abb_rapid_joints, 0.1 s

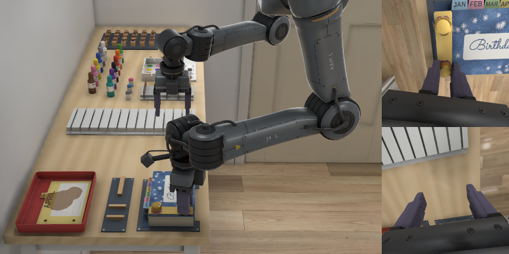R joints -11 11 -37 114 15 -99 -67, 296 -85 123, 0 0 -100, -100 0 0, 75. L joints -23 -2 16 111 -70 -85 -138, 252 257 62, 0 0 -100, -22 -98 0, 23. Torso joints 679. Base. Camera 232 1183 872, 1 -84 -54, -100 -1 1
T_ROB_R: MoveAbsJ [-10.8,11.1,-36.9,114.1,15.1,-98.8,-66.9], vmax, fine, tool0;
T_ROB_R: g_MoveTo 75.4;
T_ROB_L: MoveAbsJ [-22.9,-1.8,15.9,110.8,-69.7,-85.0,-138.4], vmax, fine, tool0;
T_ROB_L: g_MoveTo 22.7;
Set_torso [678.9];
Set_base [0.0,0.0,0.0];

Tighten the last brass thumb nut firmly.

T_ROB_R: MoveAbsJ [-10.8,11.0,-37.0,114.0,15.1,-98.8,-66.9], vmax, fine, tool0;
T_ROB_L: MoveAbsJ [-22.8,-1.9,16.2,110.7,-70.1,-85.0,-138.8], vmax, fine, tool0;
T_ROB_L: g_MoveTo 35.7;
Set_base [0.0,-0.1,0.0];
